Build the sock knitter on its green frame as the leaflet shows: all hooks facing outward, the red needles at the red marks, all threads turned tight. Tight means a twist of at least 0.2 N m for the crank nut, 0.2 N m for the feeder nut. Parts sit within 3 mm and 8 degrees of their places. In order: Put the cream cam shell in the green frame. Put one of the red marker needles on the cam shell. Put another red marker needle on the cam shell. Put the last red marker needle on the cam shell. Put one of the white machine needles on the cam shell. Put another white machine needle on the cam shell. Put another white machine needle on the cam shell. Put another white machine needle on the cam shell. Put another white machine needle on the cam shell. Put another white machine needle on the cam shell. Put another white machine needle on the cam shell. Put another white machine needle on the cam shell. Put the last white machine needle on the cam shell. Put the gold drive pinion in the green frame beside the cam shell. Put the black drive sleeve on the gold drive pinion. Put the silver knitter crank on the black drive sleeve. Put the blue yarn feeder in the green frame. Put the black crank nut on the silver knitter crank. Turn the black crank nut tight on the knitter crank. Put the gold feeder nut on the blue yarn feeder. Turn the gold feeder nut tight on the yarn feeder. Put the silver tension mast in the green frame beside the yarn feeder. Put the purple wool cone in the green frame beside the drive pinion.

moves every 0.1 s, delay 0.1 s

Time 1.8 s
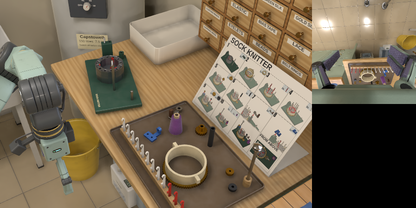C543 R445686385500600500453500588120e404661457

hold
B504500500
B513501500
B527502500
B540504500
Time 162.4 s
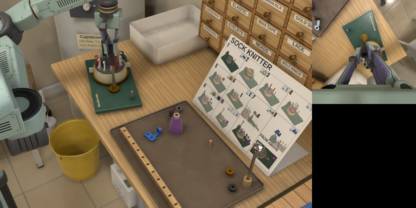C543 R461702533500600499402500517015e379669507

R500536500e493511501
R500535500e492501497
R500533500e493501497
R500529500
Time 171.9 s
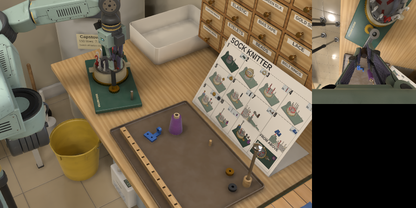C543 R465710521500600500570500571014e377666505

R500509500
hold
hold
hold
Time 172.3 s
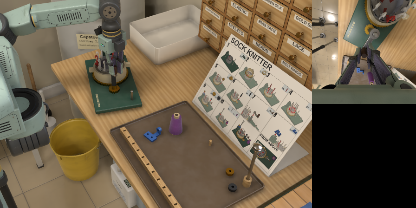C543 R465714521500600500570500571014e376667505

R500500500500499500515
hold
R500500500500500500500
hold
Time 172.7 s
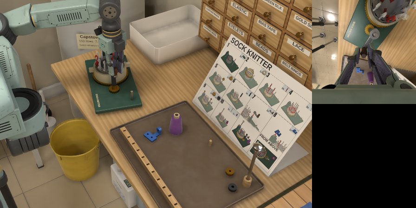C543 R465714521500600500570500572027e376667505

hold
hold
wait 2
R500493500
R501486499500501500500
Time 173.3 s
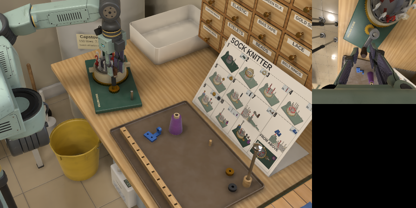C543 R465713521501600500570500572030e377666505

R505482493500507500500
R510483485500515500528
R518496474500526500500
R526511464500536500500e523514514
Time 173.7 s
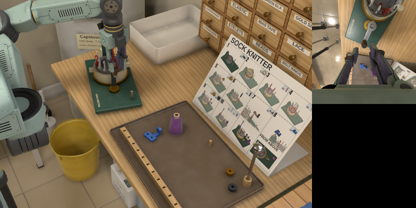C543 R469707514501600500584500555034e381665506

R530524458500542500500
R532530455500545500500
R532531454500545500500
R531531456500544500500
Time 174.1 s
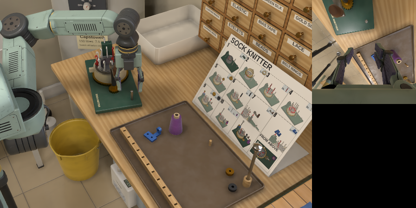C543 R482719496500600500600500493058e395673513

R531532456500544500500
R529532459500541500500
R524532465499534499500
R518531474499526499500e529523503
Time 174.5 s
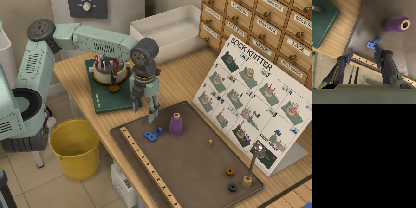C543 R495733479499600500578501438058e413681516

R510525485500515499500
R504517494500506499500
R501508498
R500502500
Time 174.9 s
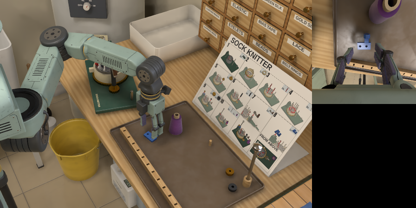C543 R497741474500600500568500427058e418686517

R500500501500500500500
hold
R500500500
hold
R500504500
R500509500500499500500
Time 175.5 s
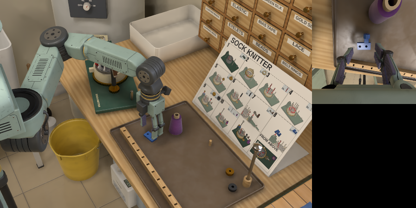C543 R497741475500600500568500427058e418686517

R500516500
R500520500
R500516500
R500509500
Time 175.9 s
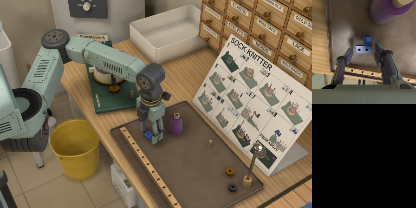C543 R498748475500600500569500428058e418689518

R500504500
hold
hold
R500500500500500500460
R500500500500500500460
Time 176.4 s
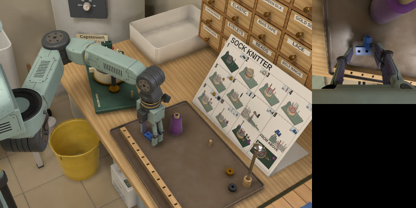C543 R498749475500600500569500428057e418690518

R500500500500500500460
R500500500500500500460
R500500500500500500460
R500500500500500500490
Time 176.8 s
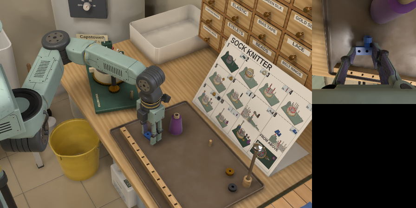C543 R498749475500600500569500428043e418690518

R500500500500500500490
R500500500500500500490
hold
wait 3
R500492501
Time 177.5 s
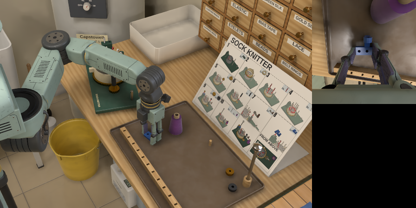C543 R498749475500600500569500428043e418690518

R500481502500501500500
R499467506500503500500
R498457512500506500500
R496455523500511500500
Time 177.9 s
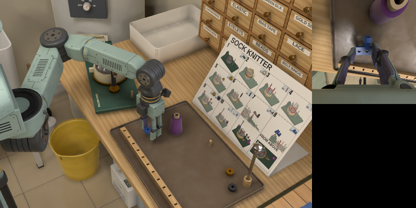C543 R497739476500600500567500425043e416684517

R495457533500516500500e483480497
R493464544500521501500e479482497
R492473550500525501500e478480495
R491482554500527500500e479485495
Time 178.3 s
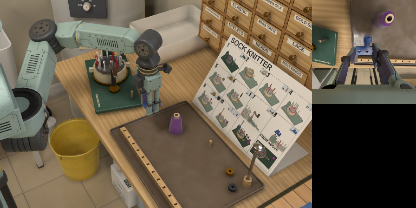C543 R495722492500600499545500411043e408676515

R490486557501529500500e482496498
R487490558501530500500e485496498
R485493559501530500500e485494497
R483493557501530500500e487499498
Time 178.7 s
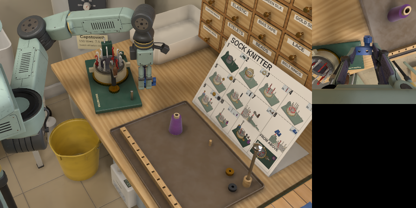C543 R490717513500600499509499400043e402674515

R480493557501531500500e489495497
R477493555501531500500e489494497
R473492555501531500500e490499498
R470493553501531500500
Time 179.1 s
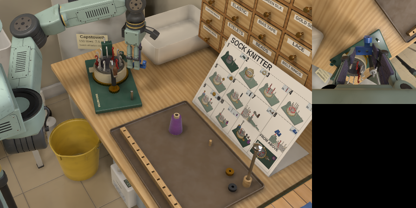C543 R480713540500600499459499409043e396673513

R468494551501530500500
R466493550501530500500e494492497
R465493548501530500500e497490497
R464493547501530500500
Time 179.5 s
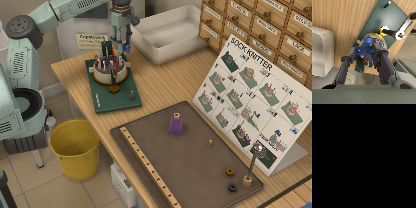C543 R466710562500600499424500435043e394671513

R466497545501528500500
R471504538501524501500
R479511528501518501500
R489514516501510501500
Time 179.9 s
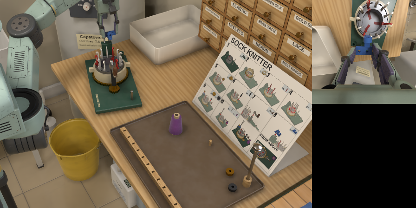C543 R452710579500600499405500468043e396674513

R495513508501505500500
R499508503
hold
hold
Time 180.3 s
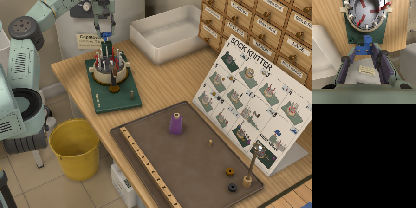C543 R450714582500600500403500474043e395675514

hold
R500501500
R500503500
R500507500
R500510500
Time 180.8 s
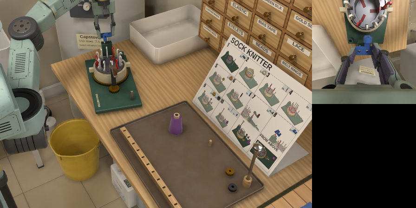C543 R450715582500600500403500474043e395676514

R500514500
R500516500500501500500
R500514500
R500509500
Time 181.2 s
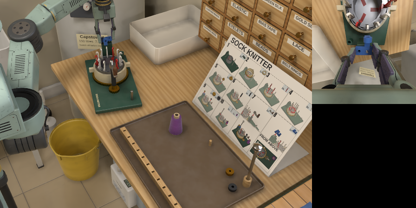C543 R450721582500600500403500475043e393679514

hold
hold
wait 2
R500501500500500500511
hold
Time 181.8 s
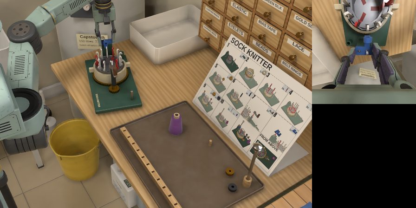C543 R450722582500600500403500475043e393680514

hold
hold
hold
hold
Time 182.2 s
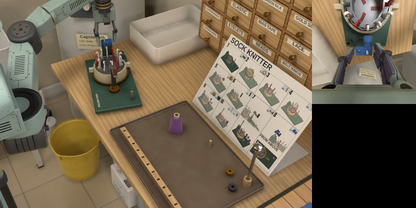C543 R450723582500600500403500475054e393680514

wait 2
R500492500
R501483499
R504471495
R507465489500502500500
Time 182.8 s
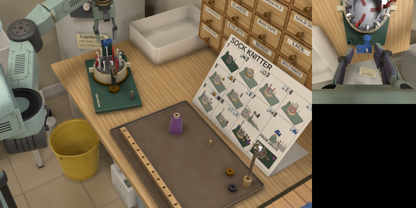C543 R451716582500600500403500475054e395676514

R515466478500504500500
R523472467500505501486
R529483458500506500500
R532492453499507500500
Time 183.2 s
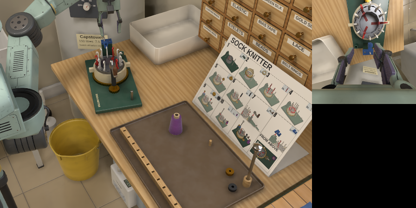C543 R460704569500600501402500482050e394670512

R533498452499507500500
R535501449499508500500
R536502448499508500500
R535503449499508500500
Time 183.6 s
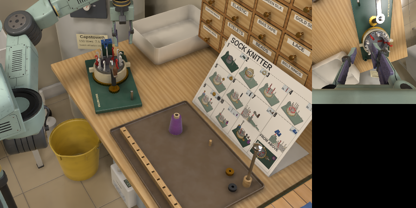C543 R474704548500600501400500493040e396669512

R535503449499508500500
R535502449499508499500
R536502448499508499500
R535502449499508500500
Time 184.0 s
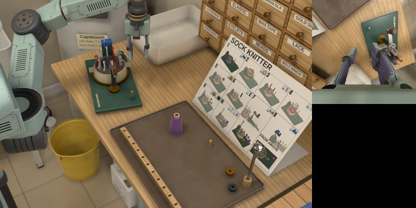C543 R489704526500600501400500505040e403668513

R535502449499508500500
R535502450499508500500
R534502450499508500500
R535502449500508499500
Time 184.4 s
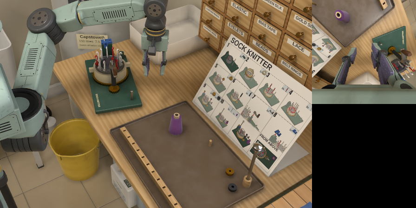C543 R502705507499600500401499515040e413667512

R535502449500507499500
R535502449499508500500
R535502450499508500500e542494487
R534502450500508499500
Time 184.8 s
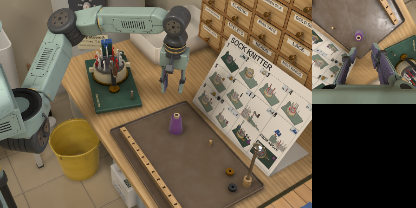C543 R520706483499600500404499528040e435664508

R533501451500507499500
R535502449499508499500
R535502450500508500500
R534502451500508500500
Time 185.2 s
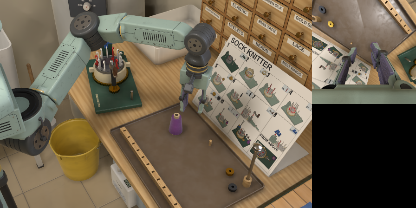C543 R534707461499600500408499539040e455663499

R534502450500507499500
R534503451500507499500
R533506452500508499500
R533510452499508499500
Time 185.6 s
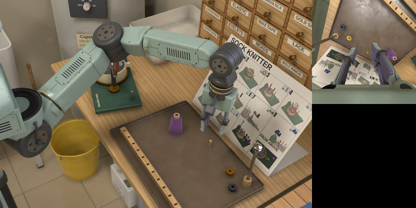C543 R549708440499600500413499549040e473664484

R530518456499507499500
R528526460500506499500
R522537470500504499500
R514545481500503499500
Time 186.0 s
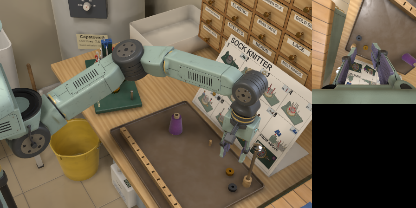C543 R561719423499600500417499556040e486671471

R507550491
R503549497
R501537500
R499533501
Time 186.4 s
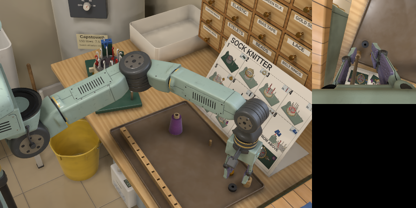C543 R563733420504600501418502557040e488677471

R500534502
hold
R497532502497501508500
hold
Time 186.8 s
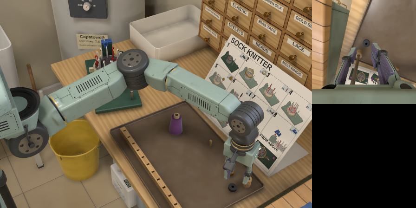C543 R563733420508600503418505557040e487677472

R497532501
hold
R497537501
R496542502496501511500
R503505500500500501500
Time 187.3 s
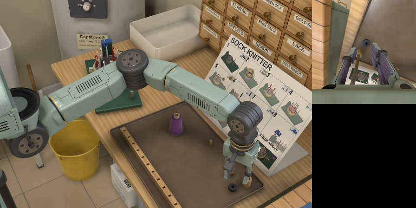C543 R563733420509600504419505558040e487677472

R504505500
hold
hold
R500504501498500503500
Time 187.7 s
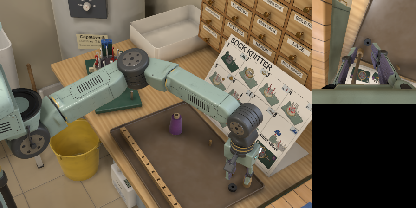C543 R564734420511599505418506558040e486676472

R500505501
hold
R499504501499500502460
R500502501
R499500501501502501500
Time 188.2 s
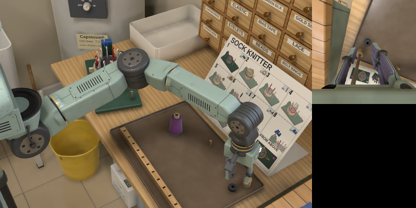C543 R564733420510599504418506558040e486676472

R498497501503506500500
R496495500506510498500
R495496500508514496500
R494502499509515494504
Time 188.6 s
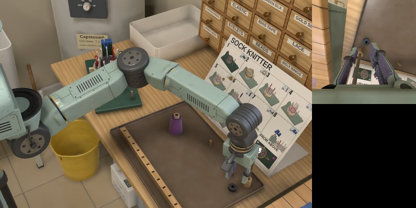C543 R563732420513599510427503569026e486674472

R495508500509514494500
R497513500507511495500
R499516501504508497500
R500517501502504499500
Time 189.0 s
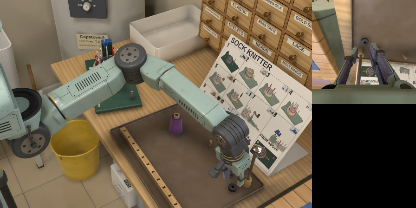C543 R561737420523596517440500580038e484673474

R501514500
R501508500
hold
hold
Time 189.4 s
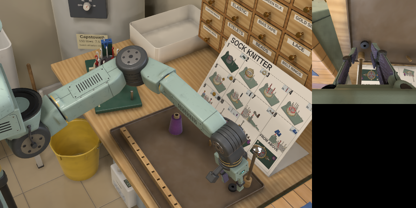C543 R562741420523596517441499581038e485675474

hold
R500504500500500499500
R499509501
R499514502
R500515501
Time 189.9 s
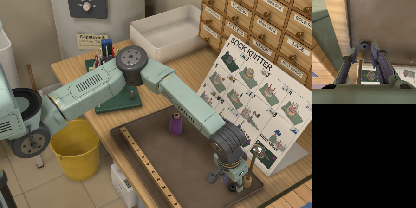C543 R562743420524596517441500581038e485676475

R500512500
R500508500
R500504500500500499500
hold
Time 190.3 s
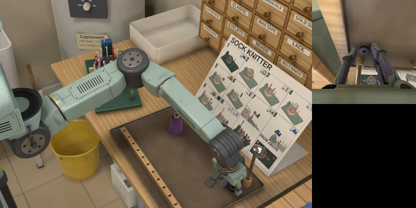C543 R562748421524596517441500581038e485678475

hold
R500500500500500500462
hold
hold
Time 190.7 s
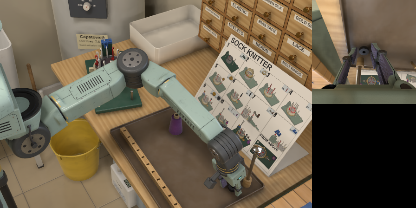C543 R562748421524595517441500581035e485678475

hold
hold
hold
hold
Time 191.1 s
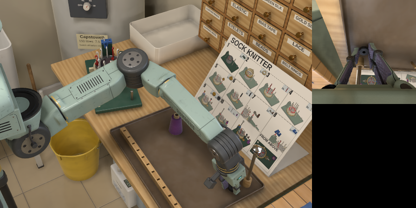C543 R562748421525595517441500581023e485678475

hold
hold
hold
R499494502500498500500
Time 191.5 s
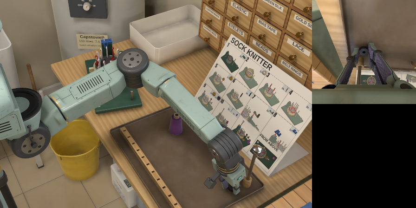C543 R562748421525595517441500581023e485678475

R496488505500495500500
R489480513500487500500
R481476522501477501500
R472475533501466501500
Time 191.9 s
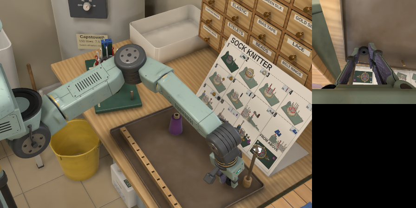C543 R557740426521595522426500568023e482673477

R465479540500459501500
R462481545500454501500
R460481546500452501500
R461482544501453501500
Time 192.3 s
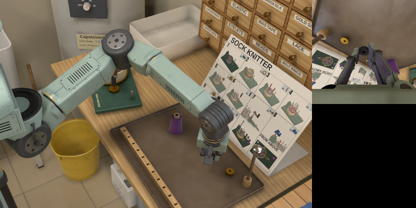C543 R541732444504595530401500511023e472665485

R460482545501453502500
R461482544500453502500
R461482544500453501500
R460482545501452501500e462493523
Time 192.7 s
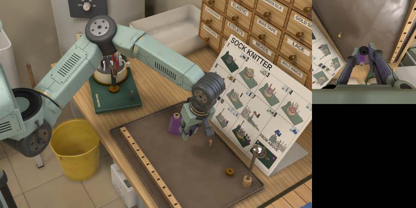C543 R525724462483595525417500445023e458659494

R460482545501452501500e461502525
R461483544500452501500e458500522
R461482545500452501500
R462481544500453501500
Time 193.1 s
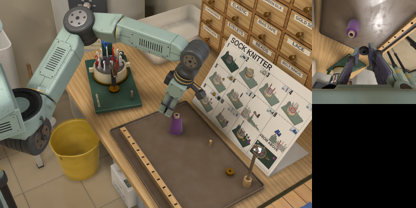C543 R508716481471595508473500404023e439657503

R463482543500454501500e454501515
R461482544500452501500e452503513
R461482545500452501500
R463482543500454501500e454495502
